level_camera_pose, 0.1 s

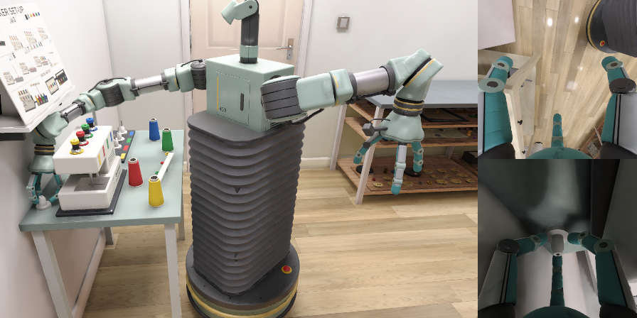R -642 667 955, -4 91 -40, 75 -23 -61, 38, tips 0 -27 146, 24 14 146, -23 13 146. L 377 388 711, 0 100 0, -73 0 68, 142, tips 0 82 147, 71 -41 147, -71 -41 147. Base. Camera 698, 2 46 89, 100 -3 0
R340667489496591460575477439038t500500500i500500500m500500500 L594597428500600500427500568142t500500500i500500500m500500500 B500500500

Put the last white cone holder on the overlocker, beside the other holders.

R340667489496591459575476439016t500512500i490494500m510494500
